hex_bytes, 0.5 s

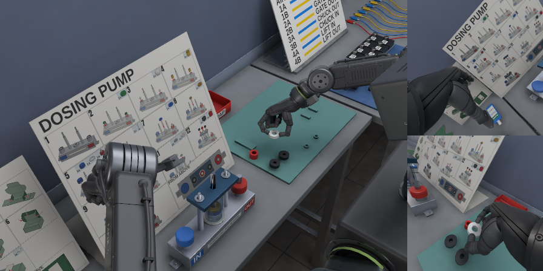R 178 851 962, -13 90 -41, -95 0 31, 14, tips 14 20 91, 15 57 92, 5 37 54, -8 34 49, -18 34 44. L -167 631 534, 0 100 0, 65 0 -76, 60, tips 13 11 103, 13 -87 104, 5 -37 62, -9 -34 56, -18 -33 50. Base. Camera 934, -1 66 75, 100 2 0

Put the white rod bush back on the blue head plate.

D8295A7647BB806873FEC80080080080080080080080D7EC80080080080080080080080080080080080041A800800800800800800800800800800800800800800800800800800
